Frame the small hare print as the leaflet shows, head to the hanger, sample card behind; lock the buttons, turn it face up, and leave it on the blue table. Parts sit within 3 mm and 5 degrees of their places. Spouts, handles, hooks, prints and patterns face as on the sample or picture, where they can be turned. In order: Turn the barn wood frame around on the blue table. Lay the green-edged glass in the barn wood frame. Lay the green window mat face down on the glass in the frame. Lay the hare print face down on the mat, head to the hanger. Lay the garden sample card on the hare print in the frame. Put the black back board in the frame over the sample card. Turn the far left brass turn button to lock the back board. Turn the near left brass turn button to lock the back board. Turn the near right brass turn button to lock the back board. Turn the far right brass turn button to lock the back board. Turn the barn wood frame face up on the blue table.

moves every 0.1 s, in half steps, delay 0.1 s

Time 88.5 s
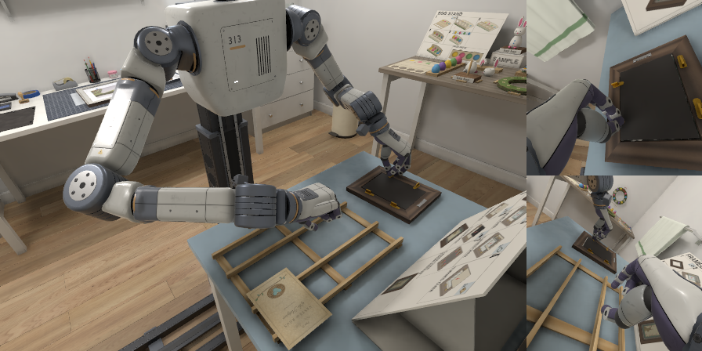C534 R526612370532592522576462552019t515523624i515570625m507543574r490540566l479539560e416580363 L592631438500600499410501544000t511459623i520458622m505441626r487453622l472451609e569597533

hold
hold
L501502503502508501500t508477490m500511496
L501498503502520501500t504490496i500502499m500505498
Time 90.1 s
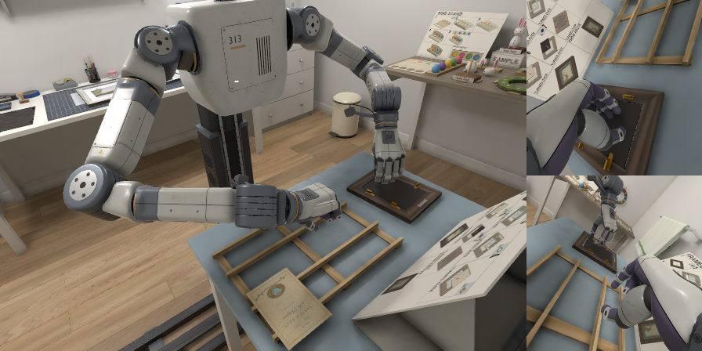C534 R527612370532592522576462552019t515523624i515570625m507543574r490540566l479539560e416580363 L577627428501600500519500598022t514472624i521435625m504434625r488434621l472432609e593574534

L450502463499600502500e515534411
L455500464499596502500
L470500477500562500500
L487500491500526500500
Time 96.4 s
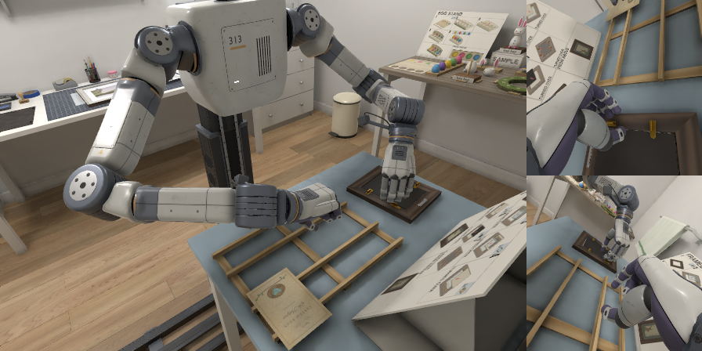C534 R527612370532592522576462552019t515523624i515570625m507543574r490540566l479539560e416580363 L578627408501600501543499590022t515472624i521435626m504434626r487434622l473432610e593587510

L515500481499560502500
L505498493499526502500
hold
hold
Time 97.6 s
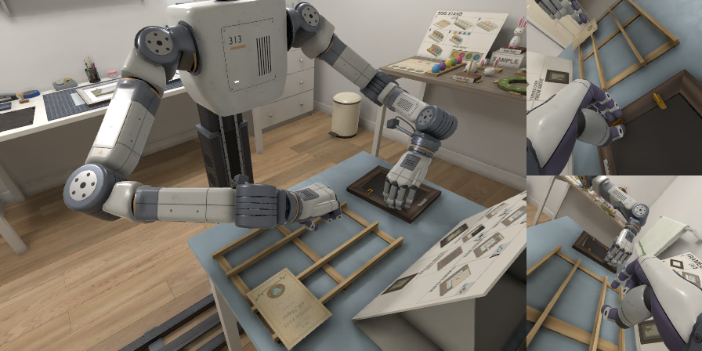C534 R527612370532592522576462552019t515523624i515570625m507543574r490540566l479539560e416580363 L582631405500600500576500565009t515466625i521443626m504442626r487440622l473439610e595585498

L500504500t500494499i500503499m500506499r500505500l500506499
L502508501t500494499i500501499m500501499r500505500
Lt500499499i500503499m500501499r500508500l500505500
L502506501t501489496i499508498m500504498l500504500
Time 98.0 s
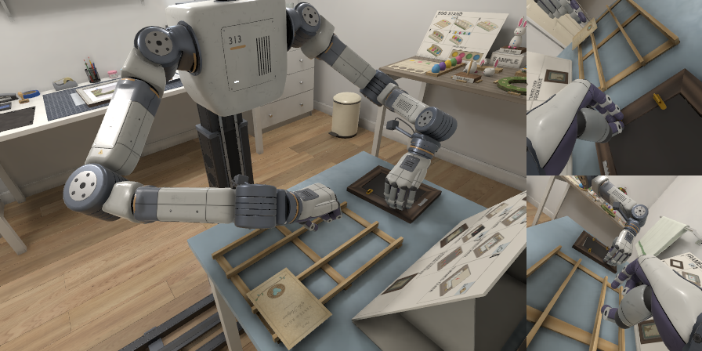C534 R527612370532592522576462552019t515523624i515570625m507543574r490540566l479539560e416580363 L582631405500600500577500564000t515461625i521447625m504446626r487447622l472447609e595586498

Lt503480492i499514495m501507497
Lt504473488i498516493m501509496
hold
hold
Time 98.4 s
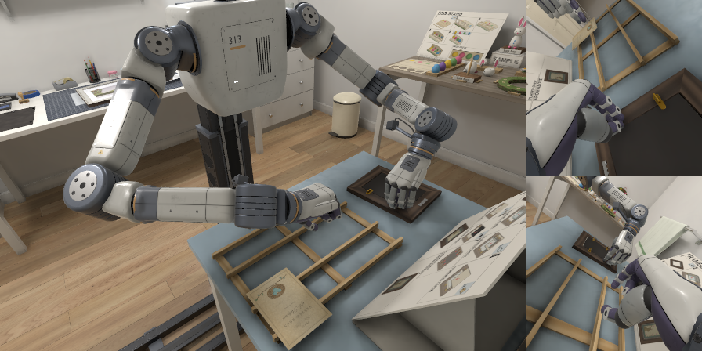C534 R527612370532592522576462552019t515523624i515570625m507543574r490540566l479539560e416580363 L582632405500600500577500564000t514460624i520449625m504446625r487453622l472451609e595586498

Li503515493
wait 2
L501506498501460498500
L499506497501422498500e482516551
L498506499500402500500
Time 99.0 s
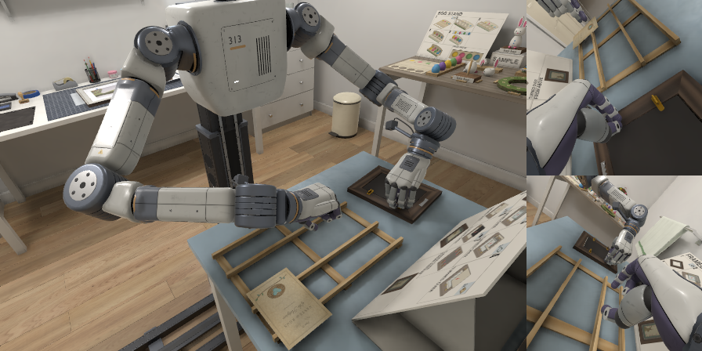C534 R527612370532592522576462552019t515523624i515570625m507543574r490540566l479539560e416580363 L582632405500600500571500570000t512460624i517450625m504447625r487453622l472451609e594586500

L501506498500402500500
L501506498502400501500t509473487i502514494
L499508497502400501500e441554508
L499508497500402500500e426566490
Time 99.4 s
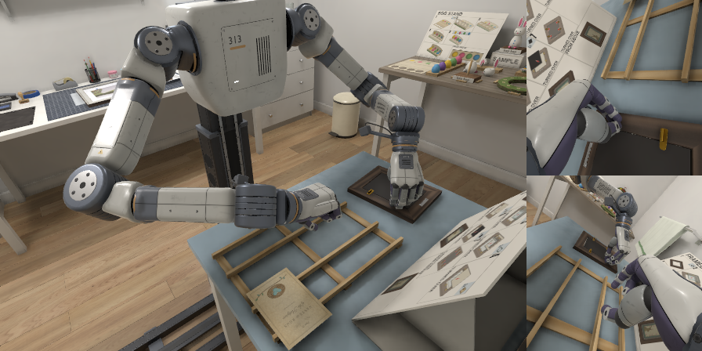C534 R526612370532592522576462552019t515523624i515570625m507543574r490540566l479539560e416580363 L581632404500600500511500599000t511460624i517450625m504445626r487453622l472451609e589591509

L501506498500400500500
L500506500502398501500
L501506498502398501500t509474488m500512495
L501506498502400501500
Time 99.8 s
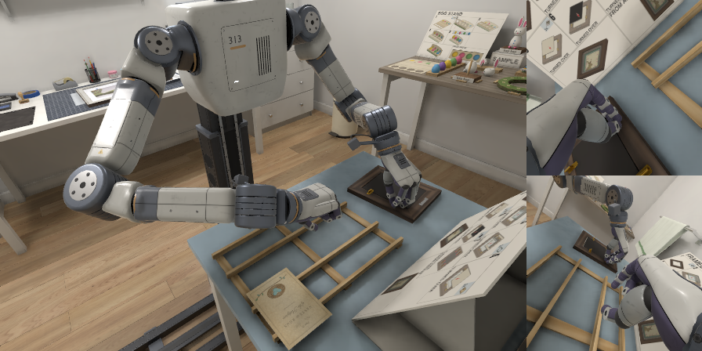C534 R527612370532592522576462552019t515523624i515570625m507543574r490540566l479539560e416580363 L582632403500600499446501584000t511459623i517449625m504445626r487453622l472451609e573604505

L500506500502406501500
L501506503502438501500t511473487i502509496m501510495
L501508503t508474488i501506497m501512495
L502508504504492501500
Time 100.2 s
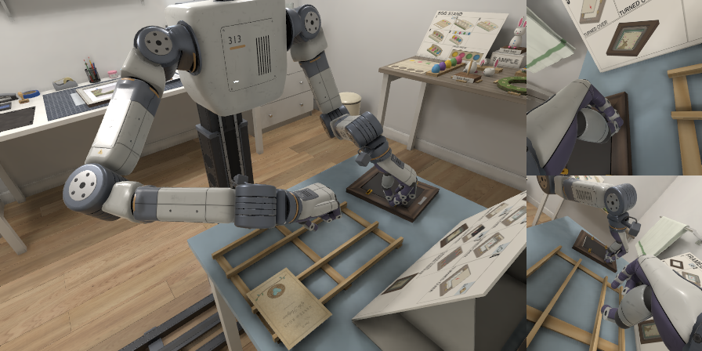C534 R526612370532592522576462552019t515523624i515570625m507543574r490540566l479539560e416580363 L582631403500600498408501540000t509459623i519458622m503442627r487453622l472451609e559611492

L501508503503496502500
hold
Rt500489500i500511500 L501506503502504501500t506487496i501503499m501507498
L501502503502516501500t501500500i501500500m501500500e520494514
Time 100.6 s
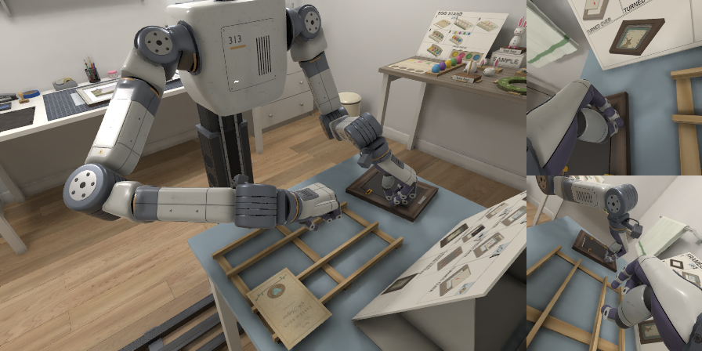C534 R527612370532592522576462552019t515523624i515570625m507543574r490540566l479539560e416580363 L582631403500600499407501537000t508459623i518459621m503442627r487453622l472451609e559612491

L501498503502526501500t500502500i500498500m500498500r500498500l500498500
L499494502502530501500t500504500i499495500m500495500r500495500l500495500
L499486502501530503500t503510501i498487502m500490500r499481502l499488500
L499476502499530502500t505522501i498470504m500482499r499475501l499477501
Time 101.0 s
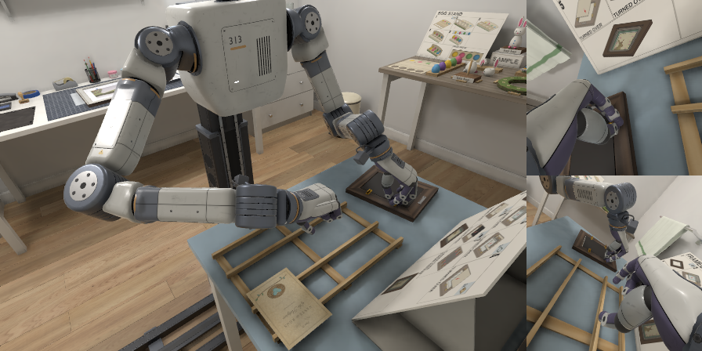C534 R527612370532592522576462552034t515513624i515581625m507543574r490540566l479539560e416580363 L582631403500600500414500551000t507461623i519457621m504440627r487451622l472449609e563610495

R512500508500498500500 L510472510493540500500t506523501i500468504m500485499r500475500l500474501
R533498523503496499500 L528476527484558499500i502476502m500487499r501486499l501481500
R560494539504496498500 L543482547476574500500t503508500i503489500r501491499l501489499
R582492554503496495500 L552480558473580501500i502496500m500497500
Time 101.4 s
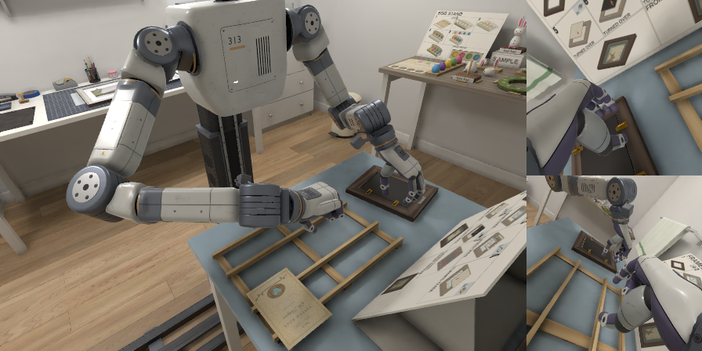C534 R529611371532592523575461553035t515512624i515581625m507543574r490540566l479539560e419581363 L584626405500600496433503574047t513484624i518423626m504422626r487423623l472421610e571606504

R585492556503496495500 L552478555473574501500
R570496546503496495500 L545480544476562503500i501499500
R560498539 L540484537479554502500
R555500536502498497500e551506506 L539488535482548502500e536424542
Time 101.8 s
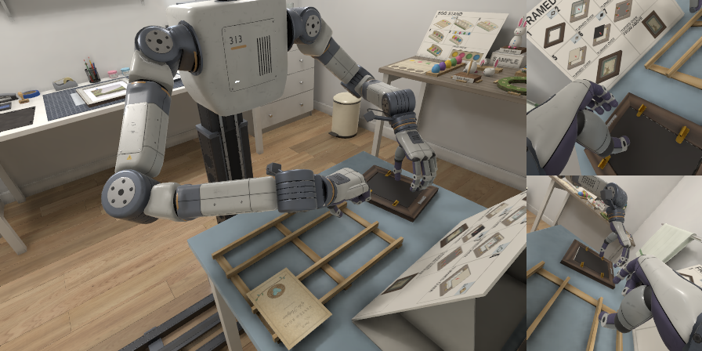C534 R545610382533591526572458554035t515512624i515581625m507543574r490540566l479539560e434585364 L593622415493598480478518596054t515487624i520419626m504419626r488418622l472416609e586585530

R557500537502498497500 L541490536483548500500e515460525
R559502538502498497500 L539490535483548500500e497498508
R558506540502498497500 L538490533481550499500e485528490
R569516545503496495500 L545490541477562501500e488542468
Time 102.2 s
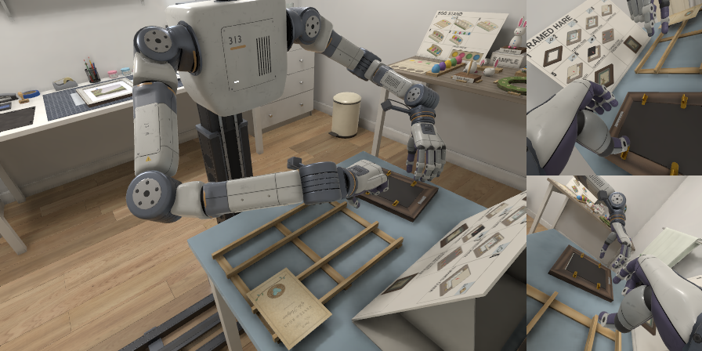C534 R557610389535589528571455555035t515512624i515581625m507543574r490540566l479539560e445587365 L601620421485595472511529595054t515488624i521419625m504419626r488418622l472416609e591575535

R578526549502496494500 L552490548474574502500
R564538542503496495500 L551496545471580499500
R537540523503496495500 L541506536473576501500
R513528509 L521506519483550500500
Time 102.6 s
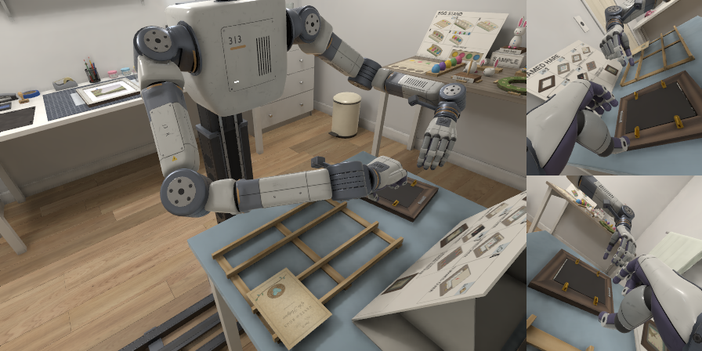C534 R571615399537588531568452556035t515512624i515581625m507543574r490540566l479539560e458590371 L610618430469589467552545573054t515488624i521419625m504419626r488418622l472416609e591582525

R502510501 L505502506496522499500
hold
hold
hold
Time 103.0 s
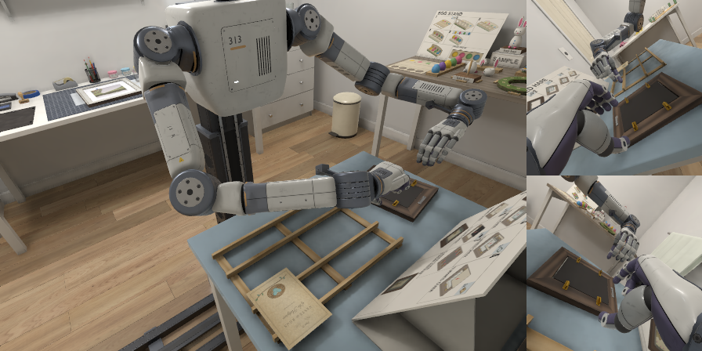C534 R573618400538587532566450556035t515512624i515581625m507543574r490540566l479539560e460592374 L613618433462586468566550556054t515488624i521419625m504419626r488418622l472416609e594583516

hold
R487502523501498498500 L474502516500498500500
R474506548501496498500 L447506534500494500500
R463510567500494500500 L427512549500494500500
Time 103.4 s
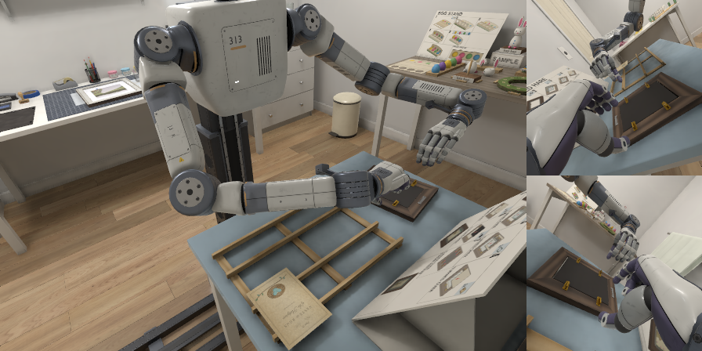C534 R573619401538587533566450556035t515512624i515581625m507543574r490540566l479539560e459592374 L612619433462587468566550556054t515488624i521419625m504419626r488418622l472416609e593583518

R460514572500494500500 L423514551500494500500
R462520573500494500500e470516508 L421520550500494500500
R462524569500494500500 L425522548500494500500e457484580
R469524559500494500500 L437524542499494502500e461486563
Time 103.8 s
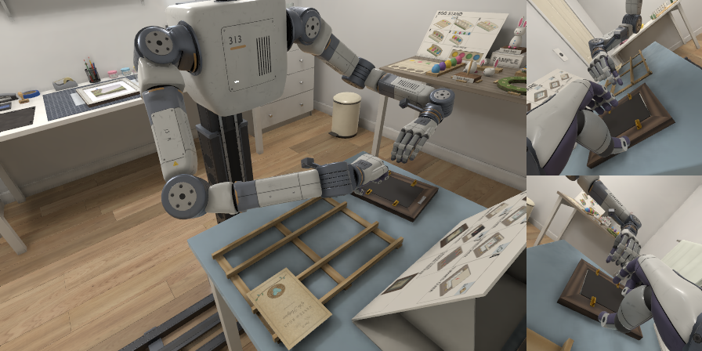C534 R565622415537586534564450559035t515512624i515581625m507543574r490540566l479539560e453596376 L596622444464587466563549559054t515488624i521419625m504419626r488418622l472416609e585582536

R475522546500494500500 L450522534499494502500
R487514525 L472514519
hold
hold
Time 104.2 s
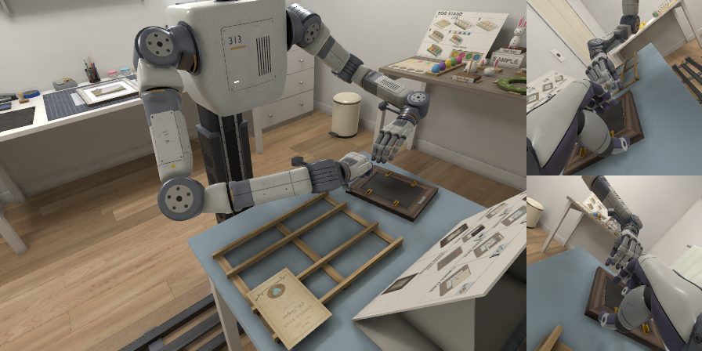C534 R560625425536587535561450561035t515512624i515581625m507543574r490540566l479539560e450599379 L586626451465587464561550562054t515488624i521419625m504419626r488418622l472416609e579580547

hold
hold
hold
hold
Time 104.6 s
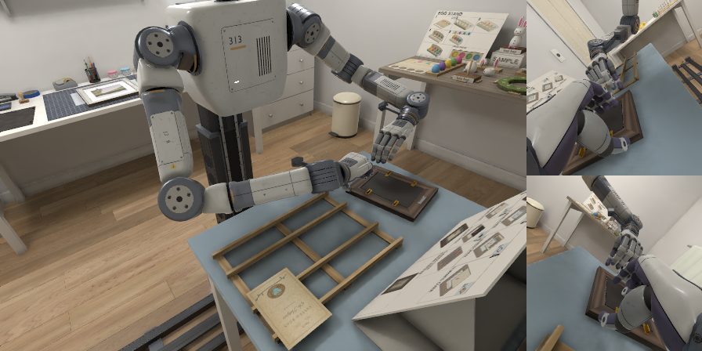C534 R560626425536586535561450561035t515512624i515581625m507543574r490540566l479539560e450599379 L586626451465587465561550561054t515488624i521419625m504419626r488418622l472416609e579580547

L499500502
hold
hold
hold
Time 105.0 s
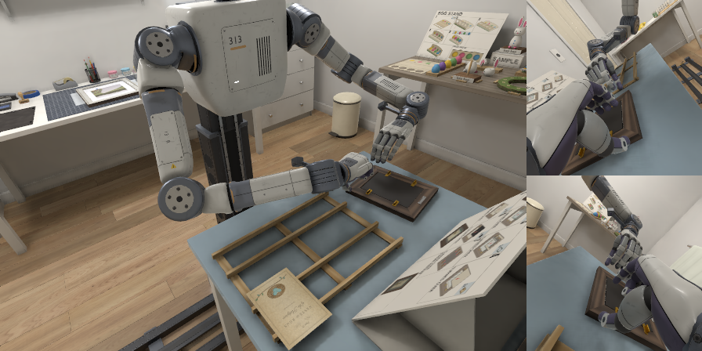C534 R560626425536586535561450561035t515512624i515581625m507543574r490540566l479539560e450599379 L586626451465587465561550562054t515488624i521419625m504419626r488418622l472416609e579580547

R499516502 L497516498
R501530503 L495530497
R504532505 L495530494
R507518507 L495518494
R509508508 L491510492
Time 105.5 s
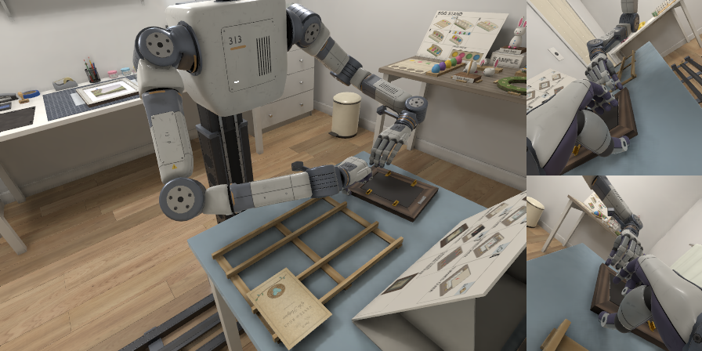C534 R560630425535587535561450561035t515512624i515581625m507543574r490540566l479539560e450600381 L585630450464587465561550562054t515488624i521419625m504419626r488418622l472416609e578582545

R510504510 L490504490
R509502508 L490502490
R509500508 L491502489
R507494507t500502501 L493494493
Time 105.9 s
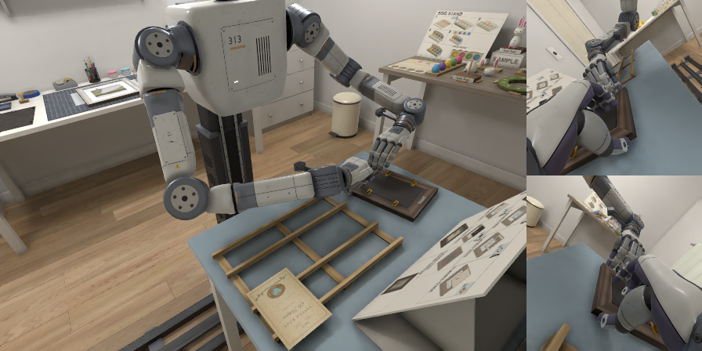C534 R562631427535587535561450561037t515510624i515581625m507543574r490540566l479539560e452601382 L584631449465587465561550562056t515489624i521419625m504419626r488418622l472416609e577583545

R505482506t500504501 L495484494
R503462507t499506501 L497464498t500493501
R498442506t499509500 L496442499497502501500
R494424513501502498500t500511500 L492424504499504502500t501490500e516462519
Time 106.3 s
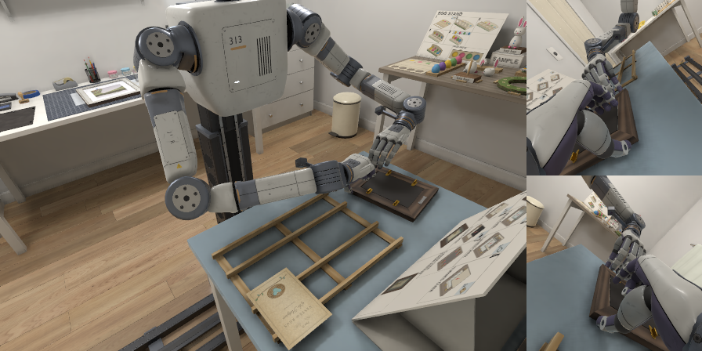C534 R563627427535587535562450561042t515506625i515581625m507543574r490540566l479539560e453600380 L583627448465587465561549562061t514494624i521419625m504419626r488418622l472416609e578582546

R490412518501506498500t501512500 L490414508499506502500t501488500e518456520
R486406524500508500500t501513499 L489406512500508500500t501487500e517454521
R483406527500508500500t501514499 L484406516499510502500t501486500e514458519
R479410534503510499500t501514499 L482412519499512502500t501486499
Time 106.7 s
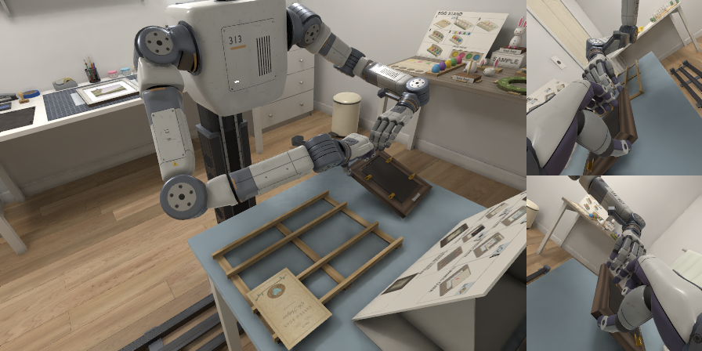C534 R561611430536587533564451559040t514507625i515581625m507543574r490540566l479539560e453596376 L582611450464587466564549560060t515493625i521419625m504419626r488418622l472416609e581574549

R478416538503512499500t501515499 L480418522499512502500t501485499
R475426543501512498500t502515499 L477430526499512502500t501484499
R475438546501510498500t502516499 L474440531499512502500t501484499
R473452549501508498500t502517499 L471454536499510502500t501483498
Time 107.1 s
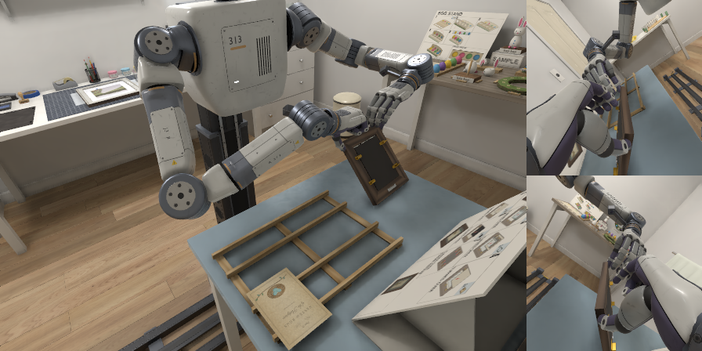C534 R556595436538587530568451554039t515508624i515581625m507543574r490540566l479539560e454594374 L579595455462587469568549555059t515492625i521419625m504419626r488418622l472416609e582567553

R476464545501506498500t501517499 L473466532501508503500t501482498
R499478512501504498500t501518499 L494480501t501482498e511486498
R528488473t501519499 L521490463498504503500t501482498e547468474
R550496442 L541496434t501481498e572454455
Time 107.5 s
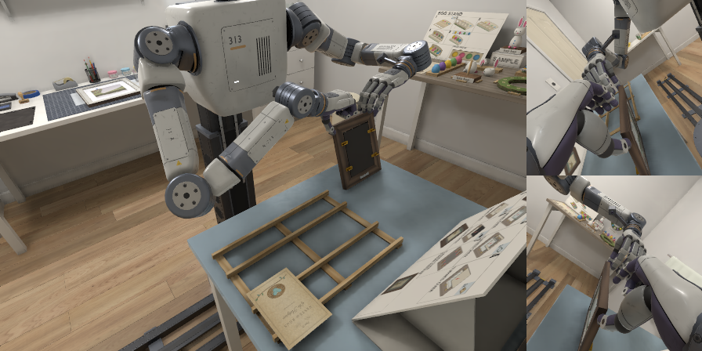C534 R552588443540587528571451551039t515508624i515581625m507543574r490540566l479539560e456596377 L576588460461587471571549551057t515491624i521419625m504419626r488418622l472416609e580567555

R557500432t500520498 L547500425e575452445
R556504434t500520498 L545504429t500481499e564470440
R554504440t501520498 L541504434t500480499e543512435
R554510440t501520498 L542510432e526556423
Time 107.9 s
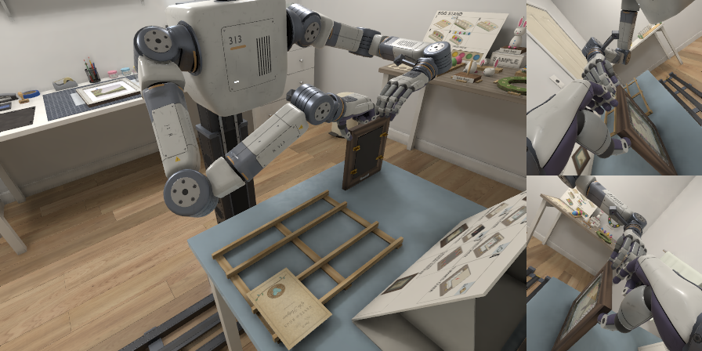C534 R561587430539587528571452551037t515510624i515581625m507543574r490540566l479539560e458590371 L586587447460587472571549550056t515490624i521419625m504419626r488418622l472416609e594558545

R560518434t501520498 L546520423
R563530427t501521498 L551532416t501480498
R564542425 L550544413499500502500
R561552430t501521498 L547556418
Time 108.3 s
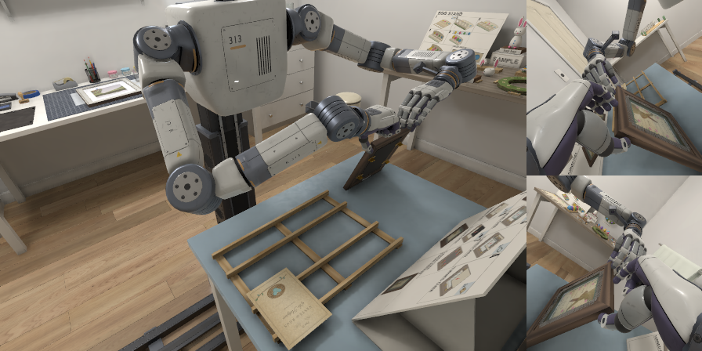C534 R571591415539588528571452551037t515511624i515581625m507543574r490540566l479539560e462586369 L596591433460587472571549550055t515489625i521419625m504419626r488418622l472416609e599569528

R556564437t501521498 L544566423t501479498
R550572445 L537574433
R545580453t501521497 L529582440t501479497
R538580466t500521497 L521582452
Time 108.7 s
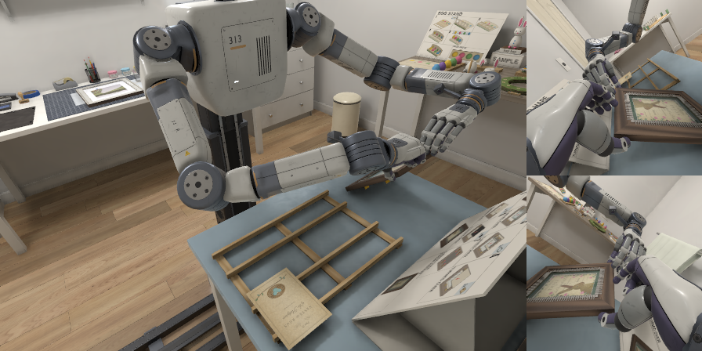C534 R582604401539587529571451551035t515512625i515581625m507543574r490540566l479539560e467587372 L607604419460587472571549551055t515489625i521419625m504419626r488418622l472416609e599578507

R529578476 L515580461
R522570486 L507572469t501479497
R517566493 L503568475
R514552500 L498556482
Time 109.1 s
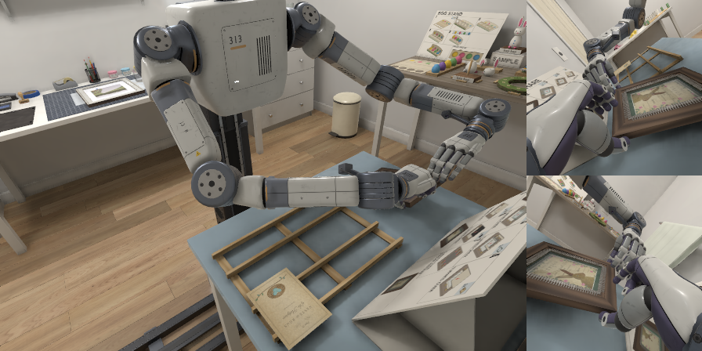C534 R586620393539587529571451551034t515513624i515581625m507543574r490540566l479539560e472590378 L612620412460587472571549551055t515488624i521419625m504419626r488418622l472416609e598581494

R511534505 L495538487
R509518508502500497500 L492522490t502479497
R508508510 L491512492
R508504510t502519498 L490506493
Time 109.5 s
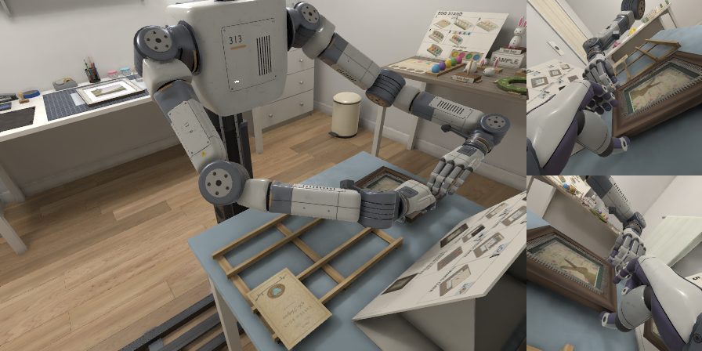C534 R588629392539587529571451550034t514513624i515581625m507543574r490540566l479539560e475591381 L613628410460587472571549551054t515488624i521419625m504419626r488418622l472416609e596583489

Rt503519498
hold
hold
R501496506t503518498 L497500498
R493496500 L503500502
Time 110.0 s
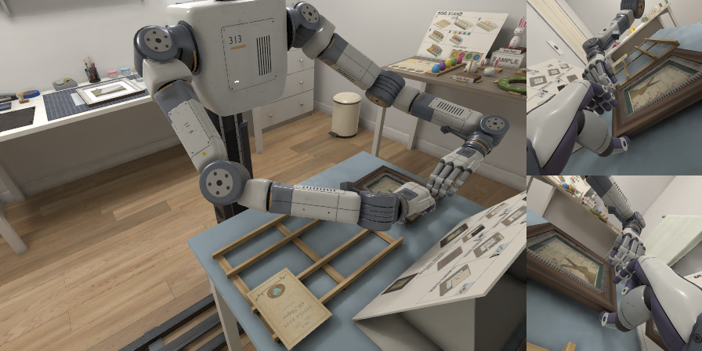C534 R588629392540587529571451550034t514513624i515581625m507543574r490540566l479539560e475591382 L613629410460587472571549551054t515488624i521419625m504419626r488418622l472416609e596583489

R488494496 L508496506
R485488494t502514498 L512488508t501485498e509488501
R478468492t501509498 L514468515t500490499e513484516
R471444492t500504499 L518444523t500496500
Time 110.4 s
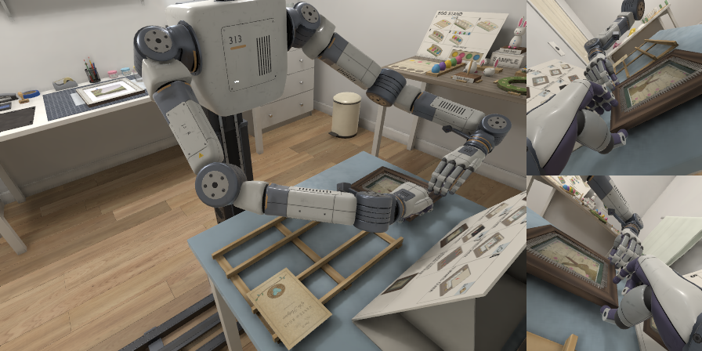C534 R585628390540587529571451550024t516524624i515581625m507543574r490540566l479539560e472592381 L615628412460587471571549550042t516475623i521419625m504419626r488418622l472416609e597582488

R458424490t500498500e449488457 L524424536t499502501
R446418490t499488502e441484452 L527418548t499514502
R439424490t498486502 L526424554t499515501
R444436490t499489501 L525436551t499512501
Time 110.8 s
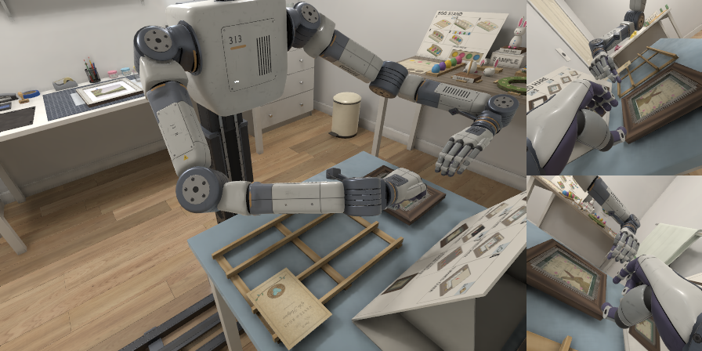C534 R577615388541587529571450550023t516524623i515581625m507543574r490540566l479539560e463590373 L620615418460587471571550550042t516475624i521419625m504419626r488418622l472416609e601577496

R465462495 L516462533t500506500
R488486499 L506486512
R500500500t500499500
hold
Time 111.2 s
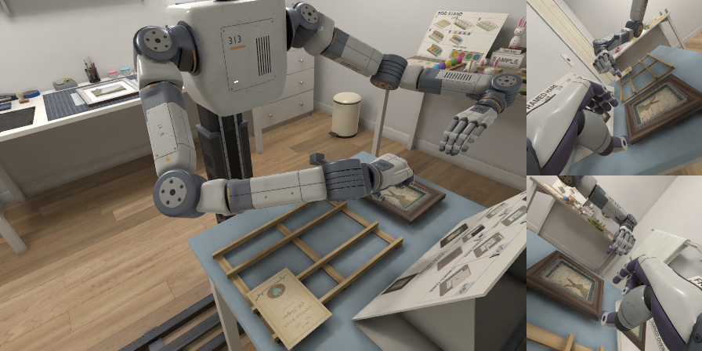C534 R569606388541587529571450550034t515513624i515581625m507543574r490540566l479539560e455589369 L623606426460587471571550550053t515487625i521419625m504419626r488418622l472416609e603574502

hold
hold
hold
hold
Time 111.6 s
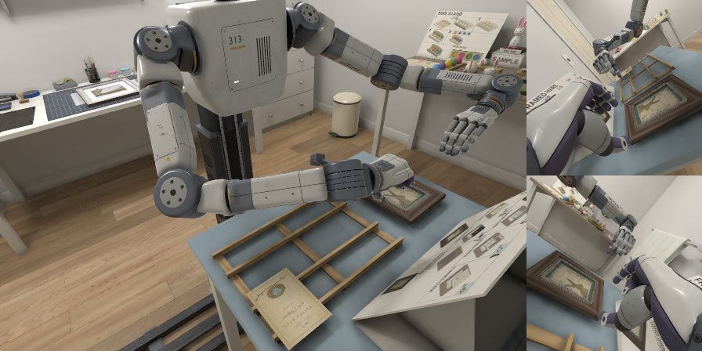C534 R569606387541587529571450550035t515513624i515581625m507543574r490540566l479539560e455589369 L623606425459587471571550550054t515487624i521419625m504419626r488418622l472416609e603574501

hold
hold
hold
hold
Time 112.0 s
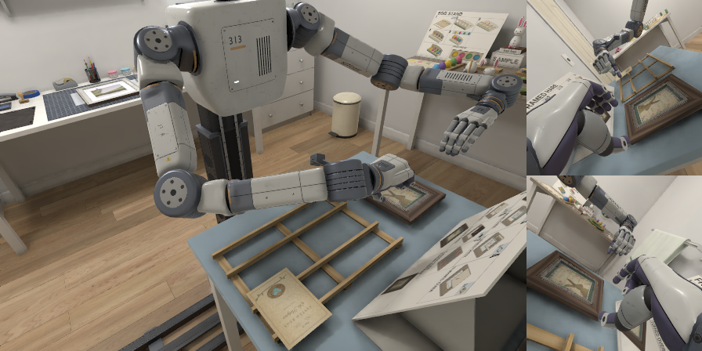C534 R570606387540587529571450550035t515513624i515581625m507543574r490540566l479539560e455589369 L623606425459587471571550550054t515487624i521419625m504419626r488418622l472416609e603574501

hold
hold
hold
hold
